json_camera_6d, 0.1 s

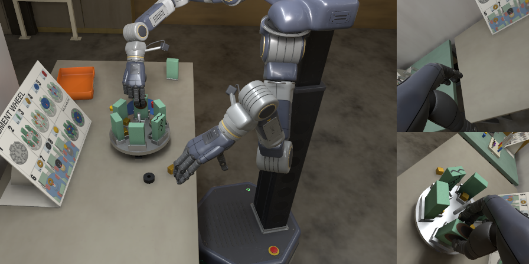R -207 -116 1454, -3 76 64, 2 64 -76, 22, tips 15 27 125, 24 64 126, 6 64 126, -10 40 66, -21 39 60. L 8 93 998, -4 76 64, 98 -11 19, 96, tips 15 12 123, 21 -106 124, 4 -106 125, -13 -107 122, -28 -104 102. Base. Camera 987, 4 -76 -64
{"right": {"position": [-0.207, -0.116, 1.454], "rotation": [0.999, 0.011, 0.040, 0.023, 0.645, -0.764], "gripper": 0.022, "thumb": [0.015, 0.027, 0.125], "index": [0.024, 0.064, 0.126], "middle": [0.006, 0.064, 0.126], "ring": [-0.010, 0.040, 0.066], "little": [-0.021, 0.039, 0.060]}, "left": {"position": [0.008, 0.093, 0.998], "rotation": [-0.218, -0.636, 0.741, 0.975, -0.112, 0.190], "gripper": 0.096, "thumb": [0.015, 0.012, 0.123], "index": [0.021, -0.106, 0.124], "middle": [0.004, -0.106, 0.125], "ring": [-0.013, -0.107, 0.122], "little": [-0.028, -0.104, 0.102]}, "base": [0.000, 0.000, 0.000]}

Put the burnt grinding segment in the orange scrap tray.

{"right": {"position": [-0.207, -0.116, 1.455], "rotation": [0.999, 0.011, 0.040, 0.023, 0.645, -0.764], "gripper": 0.006, "thumb": [0.016, 0.042, 0.120], "index": [0.022, 0.054, 0.123], "middle": [0.006, 0.057, 0.123], "ring": [-0.010, 0.040, 0.064], "little": [-0.021, 0.039, 0.058]}, "left": {"position": [0.008, 0.093, 0.998], "rotation": [-0.218, -0.636, 0.741, 0.975, -0.113, 0.190], "gripper": 0.096, "thumb": [0.015, 0.012, 0.123], "index": [0.021, -0.106, 0.124], "middle": [0.004, -0.106, 0.125], "ring": [-0.013, -0.107, 0.122], "little": [-0.028, -0.104, 0.102]}, "base": [0.000, 0.000, 0.000]}
